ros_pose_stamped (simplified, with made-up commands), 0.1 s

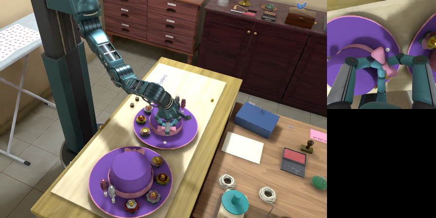R 628 -232 102, 0 0 -100, -60 -80 0, 9, tips 0 -8 135, 20 11 135, -7 4 135. Base. Camera 931 -1026 1001, -28 68 -68, 90 42 5
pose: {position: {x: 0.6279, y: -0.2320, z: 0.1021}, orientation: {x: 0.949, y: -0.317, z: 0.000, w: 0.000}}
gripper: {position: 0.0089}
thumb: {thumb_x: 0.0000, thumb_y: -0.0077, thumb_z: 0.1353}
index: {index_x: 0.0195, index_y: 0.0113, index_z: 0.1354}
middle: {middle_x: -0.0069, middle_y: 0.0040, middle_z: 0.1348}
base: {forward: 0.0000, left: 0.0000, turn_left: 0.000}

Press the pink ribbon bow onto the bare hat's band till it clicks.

pose: {position: {x: 0.6288, y: -0.2380, z: 0.0746}, orientation: {x: 0.948, y: -0.317, z: -0.001, w: 0.000}}
gripper: {position: 0.0000}
thumb: {thumb_x: 0.0000, thumb_y: 0.0080, thumb_z: 0.1225}
index: {index_x: -0.0025, index_y: -0.0033, index_z: 0.1163}
middle: {middle_x: 0.0136, middle_y: -0.0080, middle_z: 0.1147}
